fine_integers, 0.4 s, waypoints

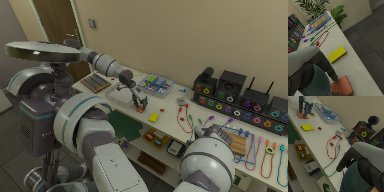R 392 -567 164, 1 -1 -100, 87 50 0, 46, tips 21 13 153, 21 103 154, 8 55 93. L 570 -67 32, 0 -1 -100, -8 100 -1, 18, tips 21 -31 153, 23 -85 155, 9 -54 93. Base. Camera -162 -666 943, 60 46 -65, 58 -82 -5
39185,-56715,16394,15724,27063,-78,4576,2145,1261,15348,2144,10289,15448,820,5465,9322,57027,-6686,3171,-1311,31374,-119,1812,2101,-3104,15324,2292,-8464,15516,853,-5449,9279,0,0,0

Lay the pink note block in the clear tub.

39194,-56721,16371,15724,27066,-78,4560,2137,1210,15349,2134,10266,15446,859,5464,9303,57046,-6738,2529,-1311,31375,-115,1429,2100,-3449,15323,2288,-7996,15507,850,-5448,9248,-15,-9,-1
